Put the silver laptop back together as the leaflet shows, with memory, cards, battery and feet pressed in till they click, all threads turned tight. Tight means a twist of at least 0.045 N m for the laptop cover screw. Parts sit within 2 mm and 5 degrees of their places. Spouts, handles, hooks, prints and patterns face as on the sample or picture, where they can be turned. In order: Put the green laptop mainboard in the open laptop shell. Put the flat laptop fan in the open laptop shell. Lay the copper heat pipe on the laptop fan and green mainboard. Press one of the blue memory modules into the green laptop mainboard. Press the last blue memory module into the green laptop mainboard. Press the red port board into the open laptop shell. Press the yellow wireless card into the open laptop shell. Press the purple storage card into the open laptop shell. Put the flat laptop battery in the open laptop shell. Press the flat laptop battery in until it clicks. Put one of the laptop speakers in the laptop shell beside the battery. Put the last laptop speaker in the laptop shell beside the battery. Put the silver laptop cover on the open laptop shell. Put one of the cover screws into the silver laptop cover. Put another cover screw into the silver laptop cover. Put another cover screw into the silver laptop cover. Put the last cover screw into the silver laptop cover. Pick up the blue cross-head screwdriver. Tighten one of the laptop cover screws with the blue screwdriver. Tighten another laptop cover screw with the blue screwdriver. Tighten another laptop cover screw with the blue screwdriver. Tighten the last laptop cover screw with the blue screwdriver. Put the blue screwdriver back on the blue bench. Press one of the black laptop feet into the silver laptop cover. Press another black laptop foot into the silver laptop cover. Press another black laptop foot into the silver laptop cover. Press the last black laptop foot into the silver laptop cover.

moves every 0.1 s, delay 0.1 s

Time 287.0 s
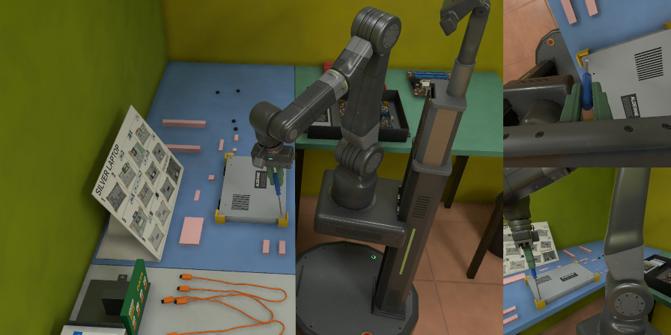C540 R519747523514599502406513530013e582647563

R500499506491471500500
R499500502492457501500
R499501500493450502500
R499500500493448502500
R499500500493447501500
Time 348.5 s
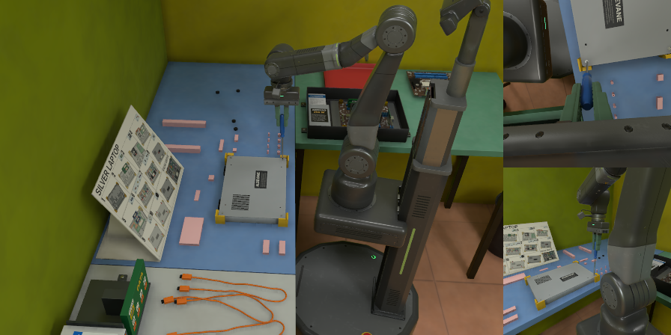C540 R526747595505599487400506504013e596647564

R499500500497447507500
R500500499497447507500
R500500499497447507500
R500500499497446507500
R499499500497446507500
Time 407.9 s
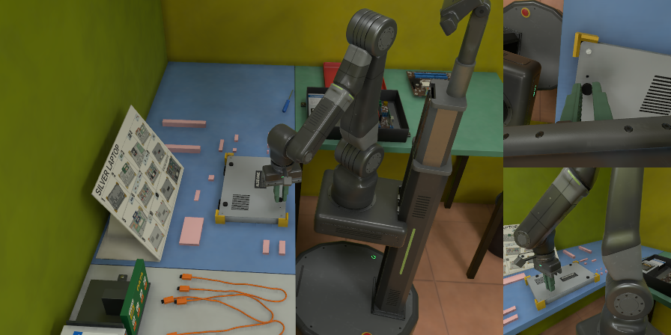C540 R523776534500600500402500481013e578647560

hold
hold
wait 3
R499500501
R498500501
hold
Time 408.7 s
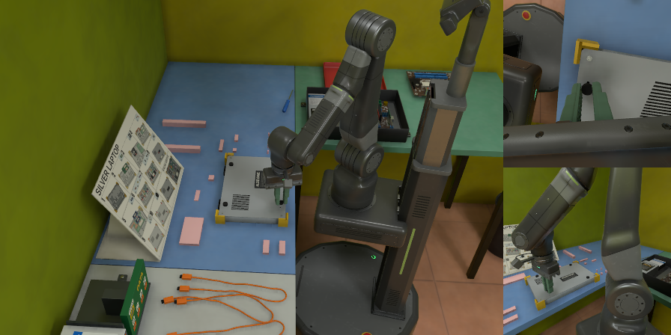C540 R523776532500600500402500481013e577647558

hold
hold
R501505501
R501509501
R500508500
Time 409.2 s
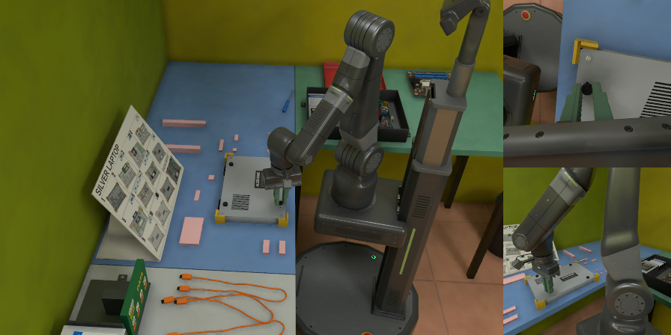C540 R523778533500600500402500481013e577647558

R500505500
R500504500
R500504501
R500503501
R500503501
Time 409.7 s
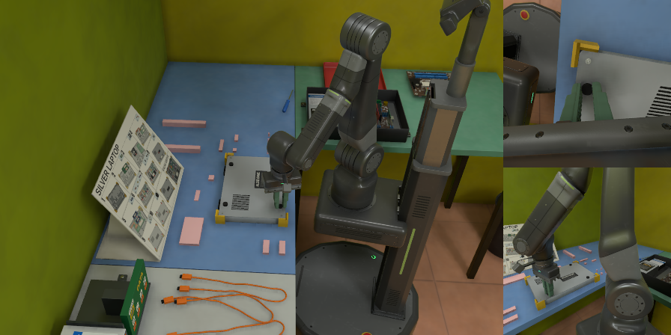C540 R523780533500600500402500481013e574648555

R500504500
R501505500
R500506500
R500508501
hold
hold
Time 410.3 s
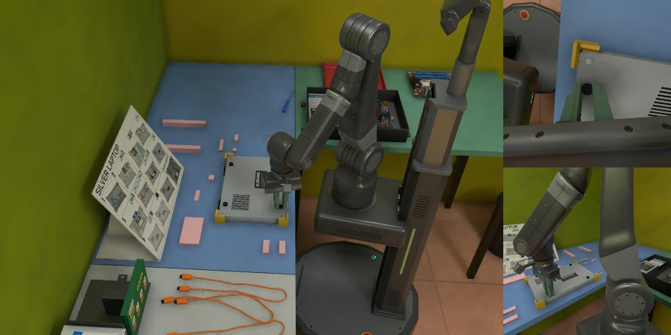C540 R523781533500600500402500481013e573648555

R500504501
R500500501500500500510
R500500501500500500509
hold
hold
R500499500
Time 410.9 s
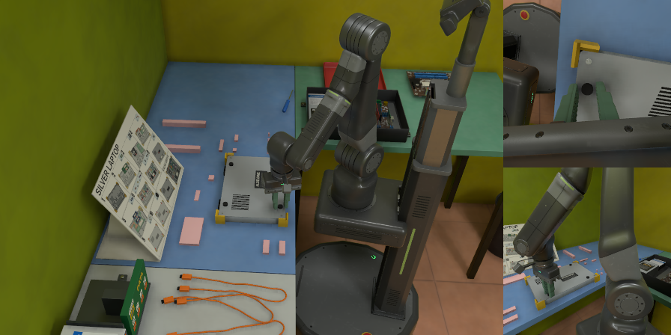C540 R523781533500600500402500481023e573648555

hold
hold
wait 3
R500492501
R500483499
R497472492
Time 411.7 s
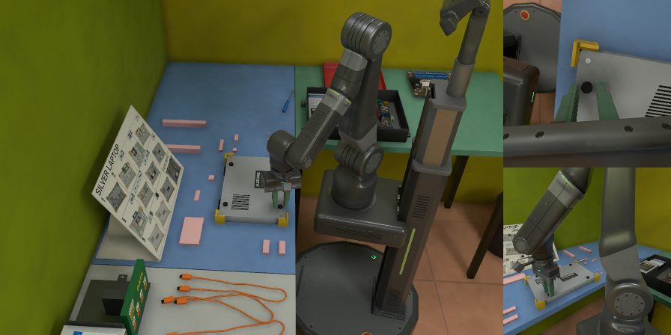C540 R523778533500600500402500481022e574648556

R492465483
R487468472
R484476463500500500537
R482483458
R481485457
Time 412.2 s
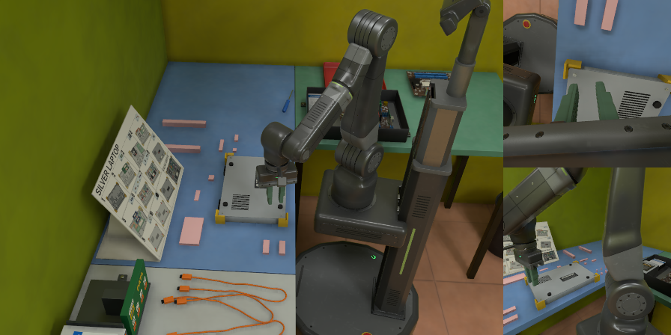C540 R517763519500600500402500481022e579647559

R483487461500500500500
R485489466
R489492476
R494495486
R498497494
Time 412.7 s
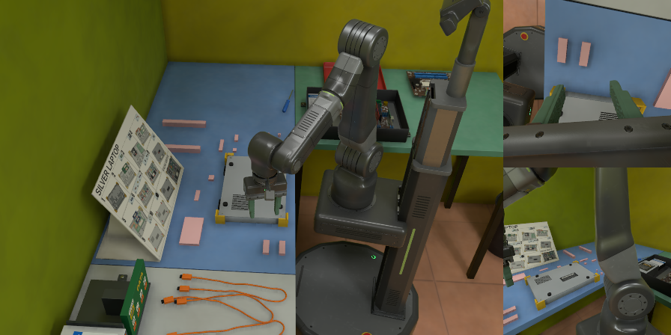C540 R509758501500600500402500481059e571649549

hold
hold
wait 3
R500499502
hold
R501500502
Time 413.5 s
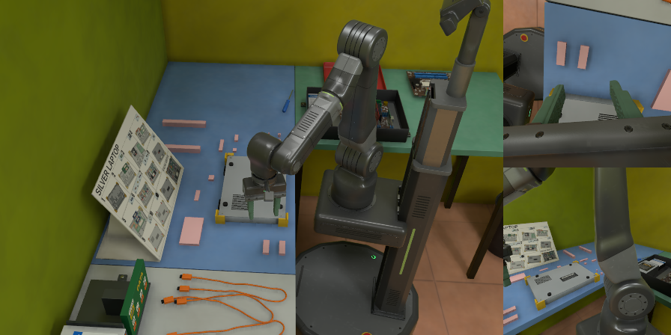C540 R509757500500600500402500481059e571649548

R501500501
hold
hold
hold
hold
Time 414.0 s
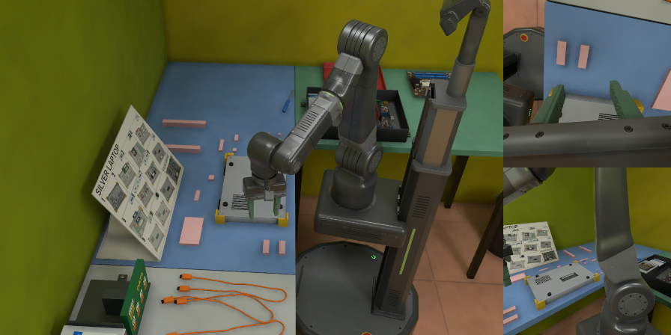C540 R509757500500600500402500481059e571649548

hold
hold
hold
hold
hold
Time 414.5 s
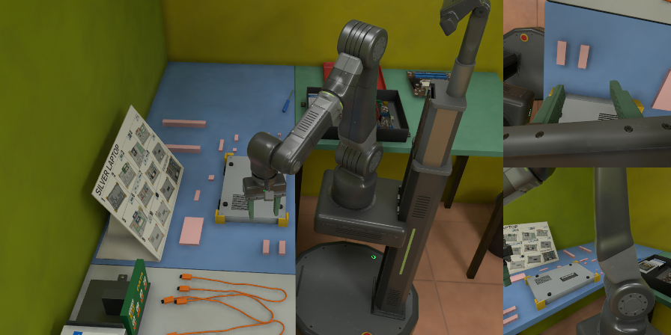C540 R509757500500600500402500481059e571649548

done
